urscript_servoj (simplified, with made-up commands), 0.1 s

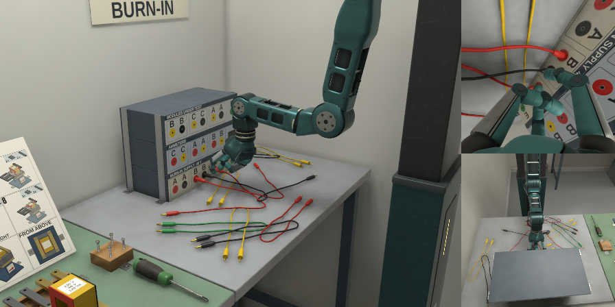R joints -1 2 95 0 -97 1, 486 5 905, 64 0 -77, 77 0 64, 30, tips 0 30 106, 17 10 152, -17 10 152. Torso joints 836. Base. Camera -316 1080 1441, 54 -77 -34, -82 -58 -1
servoj([-0.0158, 0.0363, 1.6592, -0.0017, -1.6973, 0.0113])
rq_move(204)
set_thumb([0.000, 0.030, 0.106])
set_index([0.017, 0.010, 0.152])
set_middle([-0.017, 0.010, 0.152])
set_torso([0.836])
set_base([0.000, 0.000, 0.0000])

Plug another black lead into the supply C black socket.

servoj([0.0917, 0.0218, 1.7286, -0.0043, -1.7624, -0.0602])
rq_move(203)
set_middle([-0.017, 0.010, 0.153])
set_base([0.000, 0.000, -0.0001])
